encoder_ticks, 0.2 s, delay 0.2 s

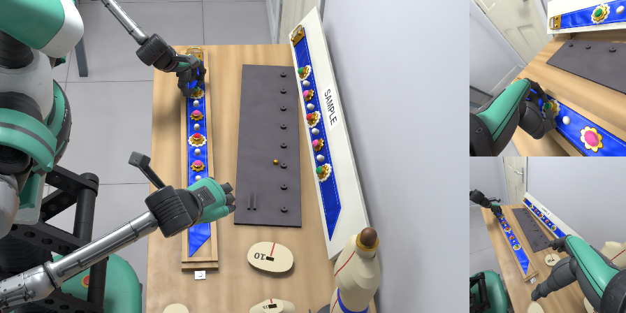R joints 74 97 -53 123 128 -61 -7, 388 -243 277, -20 37 -91, 80 60 6, 96, tips 15 -12 123, 21 106 124, 4 106 125, -13 107 122, -28 104 102. L joints 85 91 -108 132 25 -71 124, 401 377 27, 18 -10 -98, -53 -85 -1, 7, tips 18 -32 105, 18 -63 107, 6 -45 63, -10 -43 56, -22 -42 51. Torso joints 207. Base. Camera 393 -1116 1305, 6 70 -71, 100 -6 2
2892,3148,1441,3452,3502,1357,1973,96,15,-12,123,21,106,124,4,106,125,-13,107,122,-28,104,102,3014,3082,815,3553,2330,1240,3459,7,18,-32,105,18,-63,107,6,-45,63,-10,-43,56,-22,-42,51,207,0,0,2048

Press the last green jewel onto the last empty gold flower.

2893,3140,1445,3449,3497,1352,1981,96,15,-12,123,21,106,124,4,106,125,-13,107,122,-28,104,102,3009,3072,813,3542,2335,1244,3459,0,21,-58,90,24,-35,90,6,-45,63,-10,-43,57,-21,-41,51,206,0,0,2048
